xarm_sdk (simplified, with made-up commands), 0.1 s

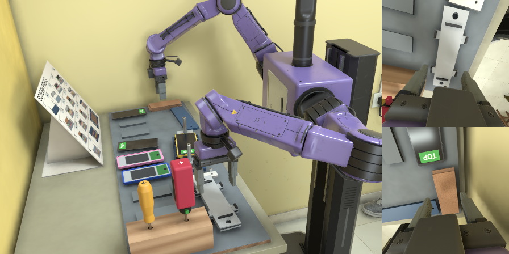R 507 -395 82, 0 1 -100, 18 -98 -1, 66. L 392 329 98, 0 0 -100, -98 -18 0, 77. Base. Camera 514 1119 662, -7 -89 -45, -99 11 -6
right.set_servo_cartesian([506.8, -395.1, 81.7, -179.6, -0.1, 10.2])
right.set_gripper_position(599)
left.set_servo_cartesian([392.4, 328.6, 98.1, -179.9, 0.0, -79.6])
left.set_gripper_position(701)
base.move(0.0, 0.0, 0.0)

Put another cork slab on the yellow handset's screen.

right.set_servo_cartesian([506.9, -398.5, 78.1, -180.0, -0.3, 9.6])
left.set_servo_cartesian([392.0, 329.5, 97.9, -179.9, 0.0, -79.6])
